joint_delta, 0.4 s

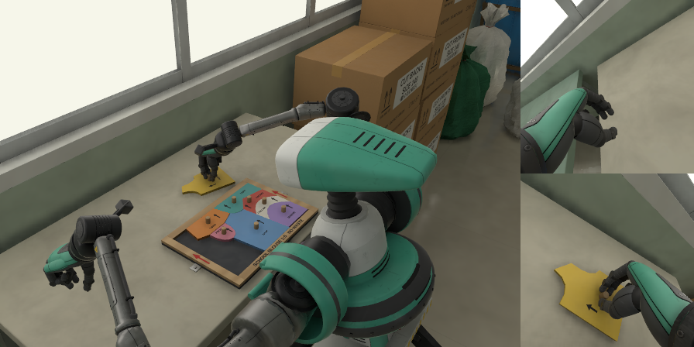R joints 136 38 -124 95 -104 61 -105, 655 -183 27, 0 0 -100, 97 -25 0, 10, tips 15 33 124, 24 57 125, 6 59 125, -10 40 66, -22 38 59. L joints 121 90 -81 115 77 -84 39, 501 410 130, -1 0 -100, -97 -25 1, 22, tips 15 -29 125, 24 -66 126, 6 -66 125, -10 -40 66, -22 -39 60. Torso joints 133. Base. Camera -221 767 891, 48 -68 -55, -81 -59 1

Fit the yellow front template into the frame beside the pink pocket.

R500500500500500500500496t501502499i499496499m500496499r500500499l500500500 L500500500500500500500501t500500500i500500500m500500500r500500500l501500499 B500500500
